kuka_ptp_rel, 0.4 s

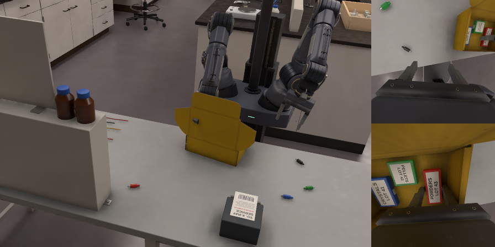R joints -39 53 -30 93 7 44 13, 486 -64 20, 0 0 -100, 0 -100 0, 47. L joints -52 10 -65 115 4 51 -18, 389 256 162, 14 -21 -97, -4 -98 20, 80. Torso joints 470. Base. Camera 1692 367 893, -78 -34 -53, -43 90 5

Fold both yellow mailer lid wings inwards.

R: PTP_REL {A1 -1.01, A2 -1.83, A3 -0.59, A4 -0.21, A5 -0.55, A6 2.15, A7 0.44}
L: PTP_REL {A1 2.58, A2 -0.35, A3 3.09, A4 -1.16, A5 2.51, A6 0.14, A7 -7.30}
L: GRIP(77.3)
